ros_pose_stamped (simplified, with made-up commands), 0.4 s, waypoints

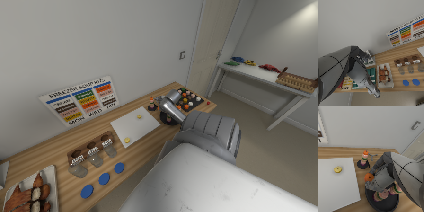R 401 -595 181, 25 15 -96, 53 -85 1, 15, tips 15 28 134, 16 71 135, 7 49 68, -11 47 60. L 473 118 636, 0 0 -100, -100 0 0, 104, tips 9 10 133, 25 -112 135, 6 -113 135, -11 -113 131. Base. Head -59 43. Camera 96 -73 764, 37 -63 -68, -86 -51 0
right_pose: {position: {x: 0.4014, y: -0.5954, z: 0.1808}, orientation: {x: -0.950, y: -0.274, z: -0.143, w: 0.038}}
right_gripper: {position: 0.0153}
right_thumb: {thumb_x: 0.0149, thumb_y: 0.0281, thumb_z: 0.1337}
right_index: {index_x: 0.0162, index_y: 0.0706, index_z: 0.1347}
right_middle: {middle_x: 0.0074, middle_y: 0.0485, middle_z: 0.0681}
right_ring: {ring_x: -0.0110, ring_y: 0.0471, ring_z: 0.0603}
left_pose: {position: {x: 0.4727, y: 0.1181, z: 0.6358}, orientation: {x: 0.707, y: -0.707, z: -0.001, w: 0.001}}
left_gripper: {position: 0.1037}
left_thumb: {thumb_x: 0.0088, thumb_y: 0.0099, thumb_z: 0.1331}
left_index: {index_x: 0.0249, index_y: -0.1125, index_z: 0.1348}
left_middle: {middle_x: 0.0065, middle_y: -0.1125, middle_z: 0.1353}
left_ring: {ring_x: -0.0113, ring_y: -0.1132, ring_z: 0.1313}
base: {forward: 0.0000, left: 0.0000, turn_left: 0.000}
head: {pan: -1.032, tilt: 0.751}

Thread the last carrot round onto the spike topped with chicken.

right_pose: {position: {x: 0.3312, y: -0.6434, z: 0.1860}, orientation: {x: -0.951, y: -0.273, z: -0.142, w: 0.038}}
right_gripper: {position: 0.0002}
right_thumb: {thumb_x: 0.0129, thumb_y: 0.0381, thumb_z: 0.1309}
right_index: {index_x: 0.0176, index_y: 0.0609, index_z: 0.1323}
right_middle: {middle_x: 0.0074, middle_y: 0.0486, middle_z: 0.0681}
right_ring: {ring_x: -0.0110, ring_y: 0.0471, ring_z: 0.0604}
left_pose: {position: {x: 0.4726, y: 0.1179, z: 0.6359}, orientation: {x: 0.707, y: -0.707, z: -0.001, w: 0.001}}
base: {forward: -0.0001, left: 0.0001, turn_left: 0.000}
